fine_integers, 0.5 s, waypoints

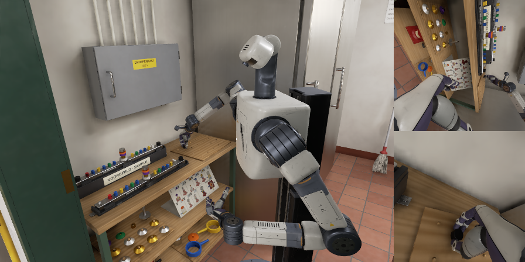R 351 -664 26, 0 0 -100, 44 -90 0, 19, tips 15 29 124, 24 62 125, 6 64 125, -10 40 61, -21 40 55. L 215 -46 53, -29 -92 26, -64 38 66, 96, tips 15 12 123, 21 -106 124, 4 -106 125, -13 -107 122, -28 -104 102. Base. Camera 330 808 662, -4 -94 -34, -100 6 -4
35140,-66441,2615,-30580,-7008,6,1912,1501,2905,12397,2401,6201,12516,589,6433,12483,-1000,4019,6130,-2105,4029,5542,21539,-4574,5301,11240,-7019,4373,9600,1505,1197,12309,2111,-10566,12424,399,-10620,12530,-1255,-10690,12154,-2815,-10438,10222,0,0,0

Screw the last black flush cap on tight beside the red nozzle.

36368,-64194,5618,-31068,-4778,83,400,1599,4002,12098,2284,5523,12324,559,5959,12311,-992,4130,5666,-2138,4110,5230,21542,-4574,5318,11244,-7017,4369,9600,1501,1195,12310,2112,-10563,12425,399,-10616,12531,-1258,-10692,12153,-2816,-10435,10223,-4,-1,1
